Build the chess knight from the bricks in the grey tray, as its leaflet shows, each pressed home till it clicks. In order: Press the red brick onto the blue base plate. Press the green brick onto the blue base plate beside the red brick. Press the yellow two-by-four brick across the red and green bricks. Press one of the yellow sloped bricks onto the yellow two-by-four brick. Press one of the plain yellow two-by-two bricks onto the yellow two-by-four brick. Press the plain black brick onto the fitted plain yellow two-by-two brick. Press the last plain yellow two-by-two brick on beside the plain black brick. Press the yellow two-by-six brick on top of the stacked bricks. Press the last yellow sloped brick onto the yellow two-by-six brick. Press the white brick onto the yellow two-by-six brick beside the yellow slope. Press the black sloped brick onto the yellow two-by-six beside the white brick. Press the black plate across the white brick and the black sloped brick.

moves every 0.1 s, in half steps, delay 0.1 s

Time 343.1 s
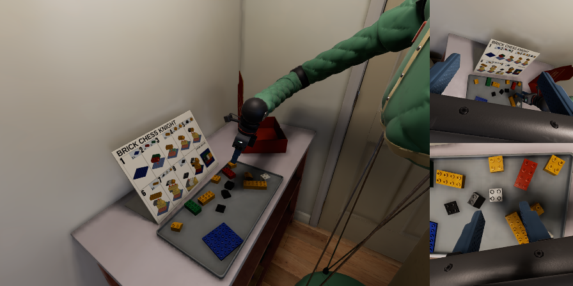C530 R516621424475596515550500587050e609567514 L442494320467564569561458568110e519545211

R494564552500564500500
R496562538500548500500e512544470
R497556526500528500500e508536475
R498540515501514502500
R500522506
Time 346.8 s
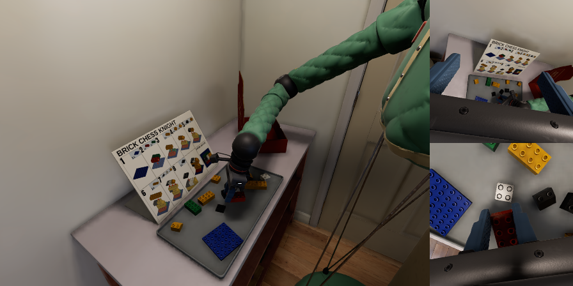C530 R506637381472596495481499598030e580568492 L442494320467564569561458568110e519545211

R495508393499436498500e429482439
R496514395500446500500e435490429
R497522416498464501500e453504436
R499524436498478501500e468510445
R501522466e485514463
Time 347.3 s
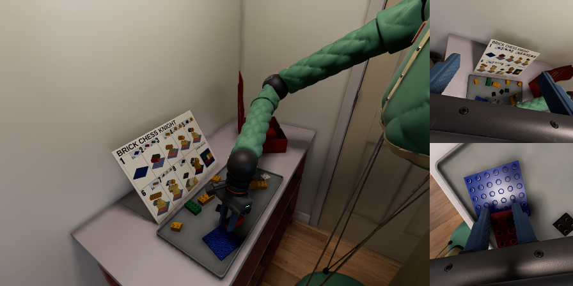C530 R504642355478596482438500578030e566566477 L442494320467564569561458567110e518544211

R503514487
R503508497
hold
hold
hold
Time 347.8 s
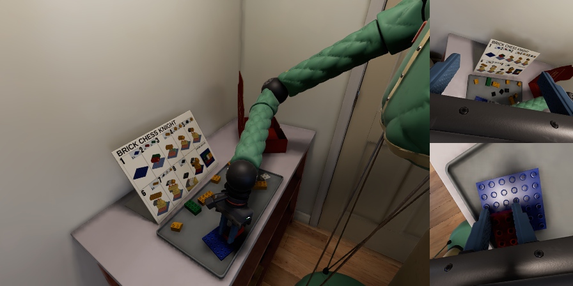C530 R504646352478596482436500577030e566568475 L442494320467564569561458568110e518544211

R490496488
R478496479
R473496476
R475498478
R486506487501500502500
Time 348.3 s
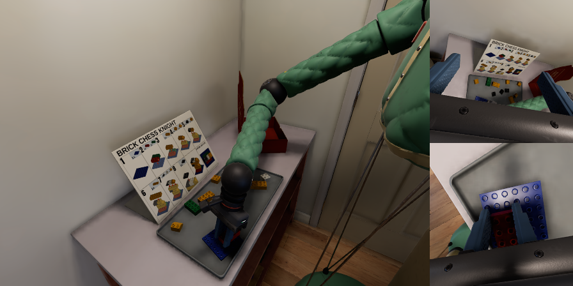C530 R499646348478596482436500577030e562567470 L442494320467564569561458568110e518544211

R497512497
R502510501
R502506501
hold
R504498499
